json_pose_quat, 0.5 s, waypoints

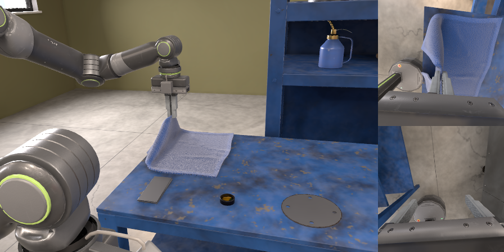R 641 -233 114, 0 0 -100, 0 -100 0, 110. L 471 519 122, -1 0 -100, 100 2 -1, 4. Camera 830 -433 453, -29 89 -35, 96 29 -4
{"right": {"position": [0.641, -0.233, 0.114], "rotation": [0.001, 1.000, 0.000, -0.001], "gripper": 0.110}, "left": {"position": [0.471, 0.519, 0.122], "rotation": [0.001, -0.700, -0.715, 0.004], "gripper": 0.004}}

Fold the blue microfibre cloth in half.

{"right": {"position": [0.641, -0.234, 0.114]}, "left": {"position": [0.565, 0.520, 0.096], "rotation": [0.002, -0.708, -0.706, 0.000], "gripper": 0.000}}
